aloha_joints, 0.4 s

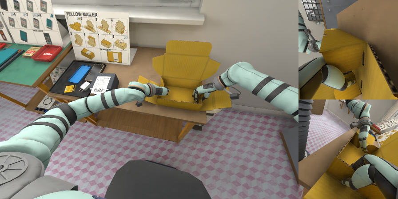R joints 71 48 -64 77 132 -75 -33, 532 -121 728, -21 1 -98, 4 100 0, 0, tips 11 32 104, 18 40 105, 3 43 106. L joints 47 43 -50 106 40 -41 -24, 570 65 733, 75 0 -66, -2 100 -2, 0, tips 12 -34 103, 18 -44 105, 7 -42 104. Torso joints 149. Base. Head 14 45. Camera 198 21 1242, 49 17 -86, 24 -97 -6
[0.828, 0.753, -0.869, 1.842, 0.693, -0.721, -0.416, 0.00, 0.012, -0.034, 0.103, 0.018, -0.044, 0.105, 0.007, -0.042, 0.104, 1.242, 0.845, -1.118, 1.339, 2.311, -1.309, -0.573, 0.00, 0.011, 0.032, 0.104, 0.018, 0.040, 0.105, 0.003, 0.043, 0.106, 0.149, 0.000, 0.000, 0.000, 0.249, 0.782]

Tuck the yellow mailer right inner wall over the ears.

[0.835, 0.748, -0.882, 1.823, 0.706, -0.707, -0.426, 0.00, 0.021, -0.065, 0.086, 0.016, -0.021, 0.092, 0.004, -0.034, 0.100, 1.238, 0.844, -1.118, 1.336, 2.304, -1.305, -0.580, 0.01, 0.011, 0.031, 0.104, 0.018, 0.042, 0.105, 0.003, 0.044, 0.106, 0.148, 0.000, 0.000, 0.000, 0.246, 0.782]
